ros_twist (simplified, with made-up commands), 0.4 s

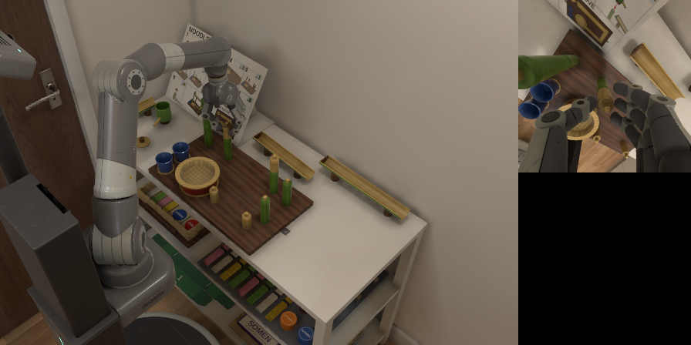R 614 218 173, 5 -7 -100, 61 -79 9, 30, tips 0 -26 176, 30 23 178, 0 27 179, -30 22 178. Base. Camera -287 -853 1371, 49 50 -71, 71 -70 0

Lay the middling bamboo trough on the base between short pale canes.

twist: {linear: {x: 0.004, y: -0.006, z: 0.138}, angular: {x: 0.00, y: 0.00, z: 0.05}}
gripper: {position: 0.063}
thumb: {thumb_x: 0.000, thumb_y: -0.042, thumb_z: -0.003}
index: {index_x: 0.000, index_y: 0.041, index_z: 0.000}
middle: {middle_x: 0.000, middle_y: 0.030, middle_z: -0.003}
ring: {ring_x: 0.000, ring_y: 0.042, ring_z: 0.000}
cmd_vel: {linear: {x: 0.000, y: 0.000}, angular: {z: 0.000}}
